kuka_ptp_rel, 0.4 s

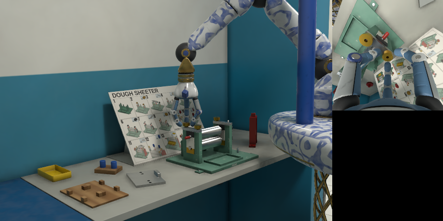R joints -70 36 4 98 -4 46 31, 204 468 156, 1 1 -100, 71 70 2, 35, tips 0 -25 147, 22 13 147, -22 13 146. Torso joints 589. Base. Camera -1122 774 407, 97 -17 -15, -18 -98 -3

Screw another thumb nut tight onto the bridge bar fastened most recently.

PTP_REL {A1 7.56, A2 0.99, A3 10.41, A4 -0.17, A5 -8.59, A6 0.75, A7 -40.93}
GRIP(35.0)
